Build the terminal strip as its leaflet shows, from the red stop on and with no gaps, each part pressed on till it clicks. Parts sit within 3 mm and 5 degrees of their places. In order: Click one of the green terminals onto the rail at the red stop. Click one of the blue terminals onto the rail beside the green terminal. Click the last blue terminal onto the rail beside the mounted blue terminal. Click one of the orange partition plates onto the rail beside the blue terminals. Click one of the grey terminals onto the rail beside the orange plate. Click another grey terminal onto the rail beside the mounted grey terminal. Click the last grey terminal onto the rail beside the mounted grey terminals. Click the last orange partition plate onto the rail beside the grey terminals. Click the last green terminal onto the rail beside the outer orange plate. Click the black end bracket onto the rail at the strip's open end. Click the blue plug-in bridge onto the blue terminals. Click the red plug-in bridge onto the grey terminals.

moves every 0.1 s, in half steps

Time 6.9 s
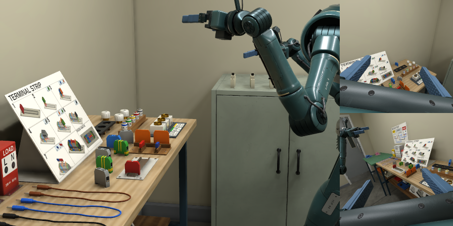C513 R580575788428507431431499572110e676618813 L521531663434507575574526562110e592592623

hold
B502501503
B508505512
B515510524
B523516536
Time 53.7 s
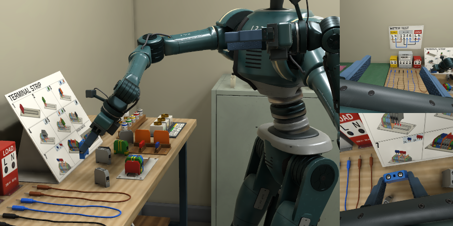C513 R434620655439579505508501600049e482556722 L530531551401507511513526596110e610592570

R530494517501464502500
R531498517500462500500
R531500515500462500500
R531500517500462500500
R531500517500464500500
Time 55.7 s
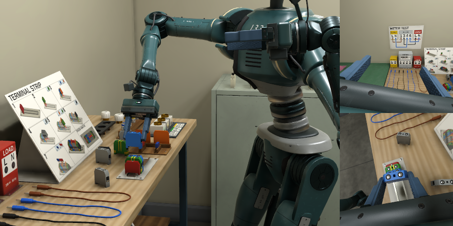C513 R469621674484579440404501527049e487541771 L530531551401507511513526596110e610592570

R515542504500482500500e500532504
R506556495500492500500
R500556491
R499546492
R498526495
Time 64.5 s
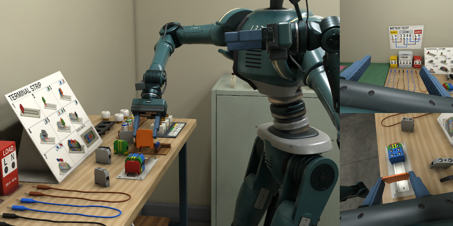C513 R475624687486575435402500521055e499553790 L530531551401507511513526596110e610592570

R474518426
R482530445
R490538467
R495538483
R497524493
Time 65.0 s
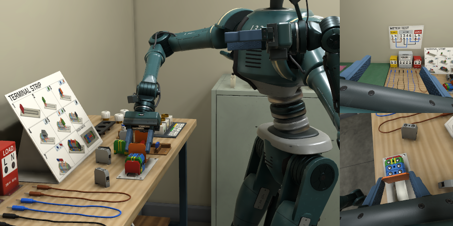C513 R471631673486575435402500521055e491560777 L530531551401507511513526596110e610592570

hold
hold
hold
R502502499
R501504497
R501506497
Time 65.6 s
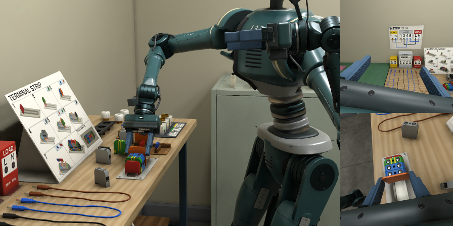C513 R471633673486575435402500521055e491561776 L530531551401507511513526596110e610592570

R502508499
R502512499
R500512500
R500514500
R501514502502500499500
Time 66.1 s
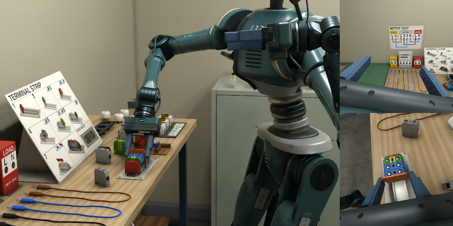C513 R471635672486574434402499521055e491563776 L530531551401507511513526596110e610592570

R501518502504500498500
R501522502e495500489
R501526502
R501530502505500498500
R501536502
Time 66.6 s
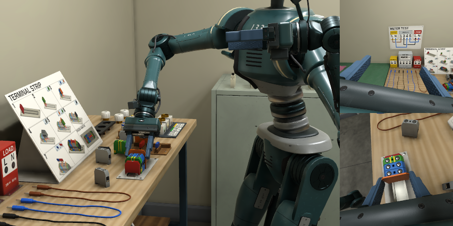C513 R471635672485574434402499521055e490562775 L531531551401507511513526596110e610592570

R501540502
R501546502507500497500 L495502498
R497502499502500499500
hold
hold
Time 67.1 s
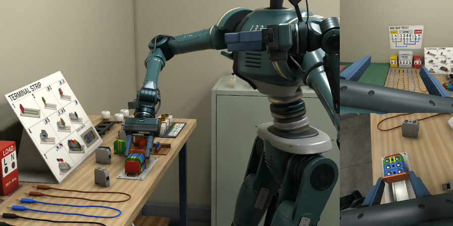C513 R471635672485574434402499521055e491563776 L530532551401507511513525596110e610592570

hold
hold
hold
R499500498500500500500
hold
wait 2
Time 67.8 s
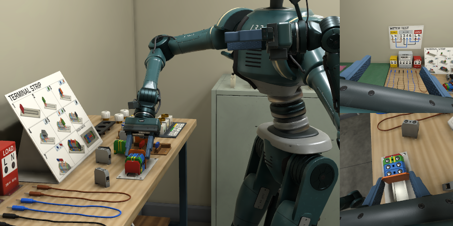C513 R471635672485574434402499521055e491563776 L530531551401507511513526596110e610592570

R499500498500500500510
R499500498500500500508
hold
hold
R499494503
R501474506502500499500
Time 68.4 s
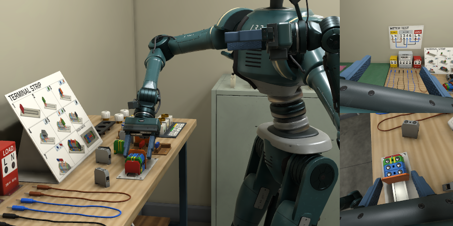C513 R471634672485574434402499521065e491562776 L530531551401507511513526596110e610592570

R494452501502504499500
R480440480500512500503
R466444458500520500500
R456466436500528500500e475510443
R447488425498534501500e473524424
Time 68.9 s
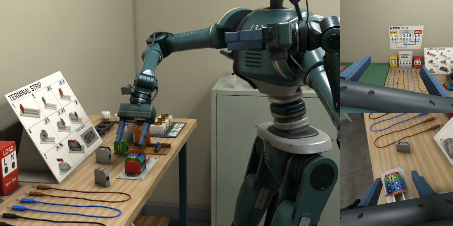C513 R464622665476574437406499534066e488560771 L530531551401507511513526596110e610592570

R443504420498534501500e476534412
R443514422497534499500e482534411
R447520425498534501500e490536408
R453520433498530501500e496532417
R465518450498524501500e500526432
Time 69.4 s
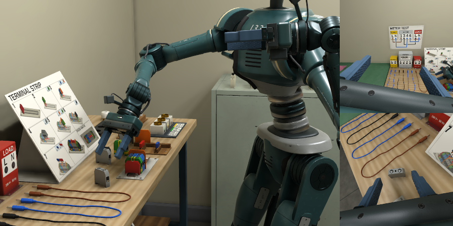C513 R450625644458573446421500561066e483568747 L530532551401507511513526596110e610592570

R477512469498516501500
R489506485
hold
hold
hold
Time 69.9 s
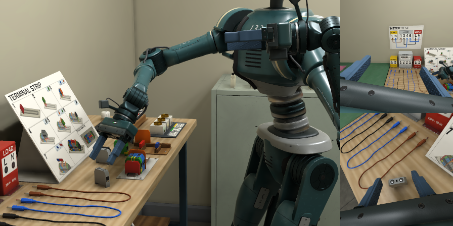C513 R447626640454572448425500566066e484570742 L530531551401507511513526596110e610592570

R504516500501500502500
R506532499
R506540499
R503542501
R501540502
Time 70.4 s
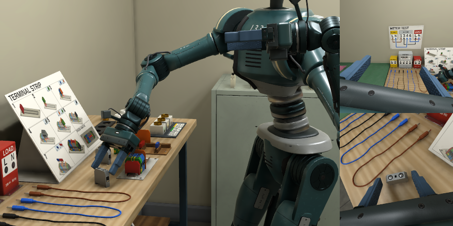C513 R448635640454572449425499566066e485575741 L530531551401507511513526596110e610592570

R500532500
R500516500
hold
R500500500
R500500500500500500460
R500500500500500500460
